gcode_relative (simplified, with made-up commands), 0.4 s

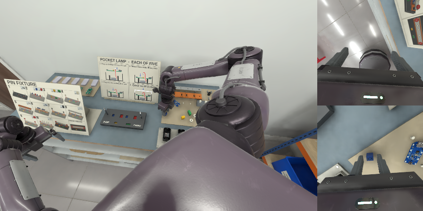R 361 -433 37, -1 0 -100, 9 -100 -1, 34. L 622 128 106, 0 0 -100, 0 -100 0, 110. Base. Head -49 52. Camera 105 -60 681, 40 -47 -79, -76 -65 0

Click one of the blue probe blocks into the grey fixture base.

T1 G91 G1 X0.5 Y0.0 Z-7.3
